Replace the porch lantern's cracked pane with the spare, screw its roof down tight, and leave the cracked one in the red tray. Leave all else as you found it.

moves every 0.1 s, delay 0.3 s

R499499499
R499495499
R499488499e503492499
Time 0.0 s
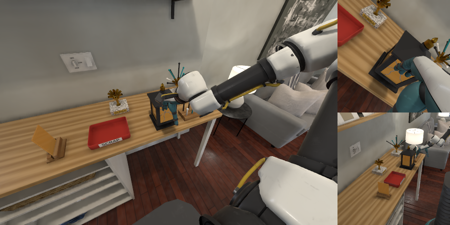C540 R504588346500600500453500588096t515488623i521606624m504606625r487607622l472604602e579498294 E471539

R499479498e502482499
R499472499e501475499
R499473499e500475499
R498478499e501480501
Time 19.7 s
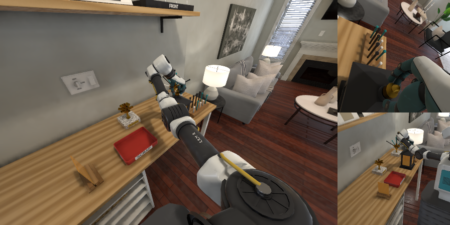C539 R516590413500600500596500529033t515522624i524571626m506570626r490541566l479539560e507568330 E463538

R500498498
Rt500506500i500493500m500494500
hold
Rt500505500m500495499
Rt500503499i499497499
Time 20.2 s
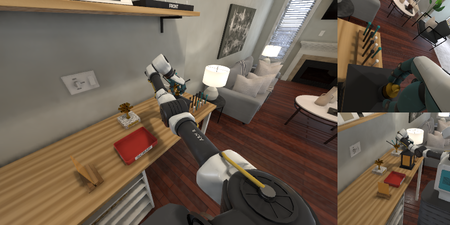C539 R516590413500600500597500526033t515522624i524571626m506570626r490541566l479539560e506567331 E463538

Rt501511497i499494498m500494497r500500498l500500498
Rt502518495i499491497m499491497r500500497l501500497
R499498498500493500500t502519494i499490497m499491496
R500497498500481500500t502520494i498489497m499490496r500500497l501501497
R500497498500471500500r500500497
R500497498500465500500l500500498
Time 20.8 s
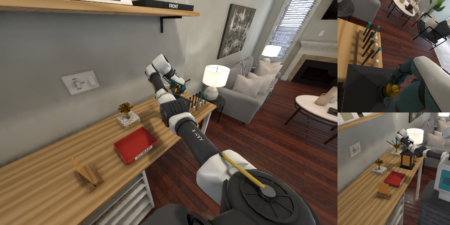C539 R516591413500600500597500526023t515527624i524565626m506566625r490541564l479539558e506567330 E463538

R500498498500457500500r500500497l500500498
R500498498500451500500
R500497498500447500500t501519494r500501497l500501498
R499497498500446500500
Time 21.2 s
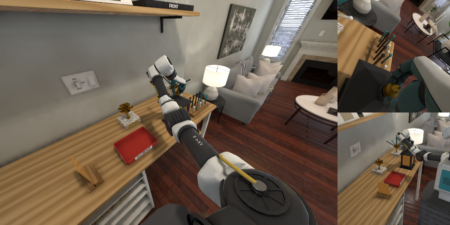C539 R516590413500600500582500557022t515528624i523566626m505565625r490541561l479540555e511580329 E463538

R499497498501445500500
R499497498500445501500i499488496r499501499l500501499
R499497498500446501500
R499497498500446501500
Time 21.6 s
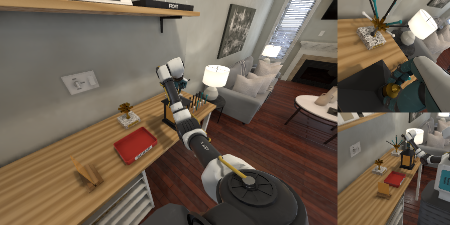C539 R516591413501600500516500599022t515528624i523566626m505565625r490541557l479541552e530591327 E463538

R499497498500446501500t500519494i498489497m501491497r500501499l500500499
R499497498500448501500
R499497498500456501500
R499497498500464501500
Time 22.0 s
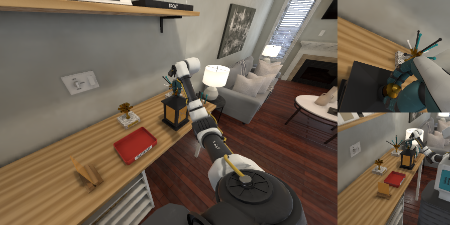C539 R516590413501600500452500588022t515528624i524565625m505565625r490542557l478542552e541588329 E463538

R499497498500469500500t500518495i498490497m500492497
R499497497501478500500
Rt499516495i499491497m500493497
Rt499516496i499492498m500494498
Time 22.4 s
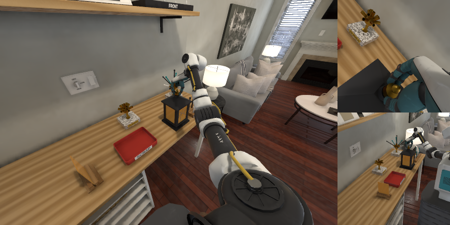C539 R516590413500600499407500538022t515527624i524565625m506565625r490543556l478541551e538571334 E463538

Rt500515496i499493498m500495498
Rt500514496
Rt500513496
Ri499494498
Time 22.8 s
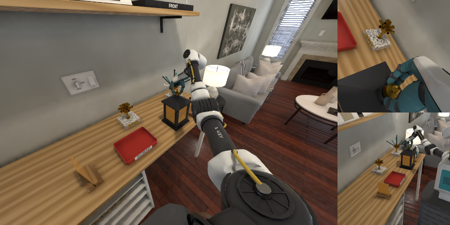C539 R516590413500600500403500524022t515527624i524564625m506564625r490543556l478541551e537568335 E463538

R499497497t500515496i499493498
R499496496t500519495i498491498m500493498
Rt501521494i498491497m500492497
hold
Rt501517495i499492497m500493497
Rt501516496i499493498m500494498
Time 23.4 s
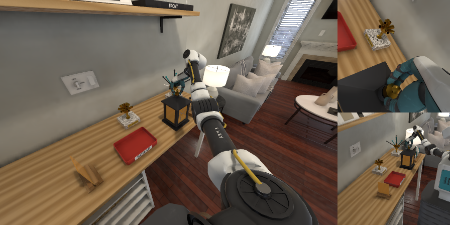C539 R516590412500600500403500525022t514527624i524564626m506565626r490543556l478541551e537569335 E463538

Rt500510498i499496499m500496499
R499497497500502500500t500502500i500499500m500499500
R500497497500509500500t500499500i500502500m500502500
R500498497500521500500t500497500i500504500m500504500
R500498497500531500500t500497500i500505500m500505500
R500499497500539500500
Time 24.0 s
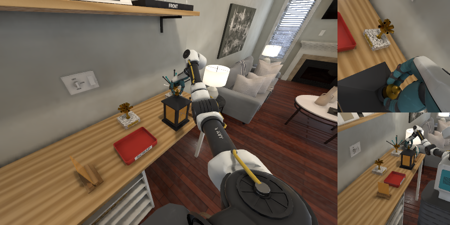C539 R516590412500600500404500527025t514525625i524564625m506565626r490543556l478541551e537569335 E463538

R500498498500546500500t501499500i500503500r500500503l500499503
R499499498500551500500r500499504
R498499498500553500500r500498507l501498506
R499499498500554500500m500500499
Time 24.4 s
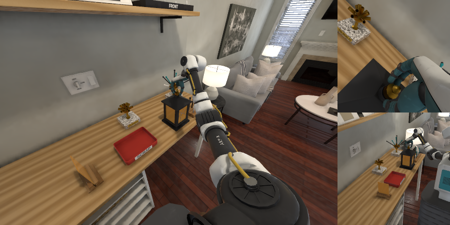C539 R516590412500600500431500572033t514522625i524570625m507570626r490543557l478541551e543584330 E463538

R499498499500553500500r500501503l500500503
R499498499500554500500r500500502l500500502
R500498498499554500500r500500502
R500498498499553499500r500499502
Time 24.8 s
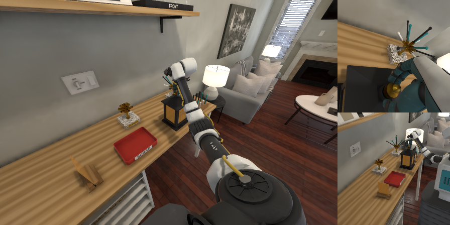C539 R516590412500600500488500599033t515522625i524571625m507570625r490541563l478539557e537591328 E463538

R500498498499553499500l501500501
R499498497499550499500r500499501
R499498497500543499500
R499498498500536499500
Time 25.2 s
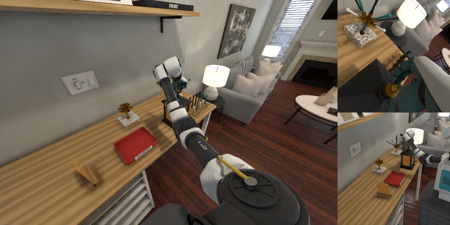C539 R516590413499600500559500581033t515522625i524571625m507570625r490541565l478539559e519588328 E463538

R500498498500530499500
R500498497500518500500
R500498497
hold
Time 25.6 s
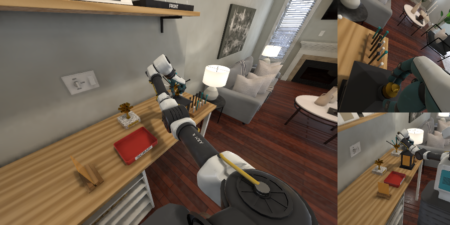C539 R516590413500600500593500536033t515522625i524571625m507570625r490540566l479539559e508574330 E463538

hold
hold
hold
hold
R500499499
